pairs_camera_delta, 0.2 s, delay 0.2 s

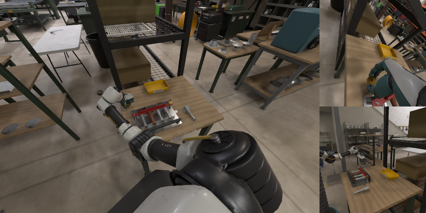R -227 -6 803, 0 68 73, 26 -71 65, 19, tips 15 30 124, 24 64 125, 7 64 125, -10 42 56, -22 42 51. Base. Head -42 47. Camera 682, 0 -68 -73

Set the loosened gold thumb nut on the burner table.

position x=-7 y=+43 z=+55 rotation rx=-0.1 ry=-2.3 rz=-2.2 grip=-15 thumb thumb_x=+3 thumb_y=+24 thumb_z=-9 index index_x=-2 index_y=-11 index_z=-3 middle middle_x=+0 middle_y=-11 middle_z=-4 ring ring_x=+0 ring_y=+0 ring_z=+0 little little_x=+1 little_y=-1 little_z=+1 | base forward=+0 left=+0 turn_left=+0.0
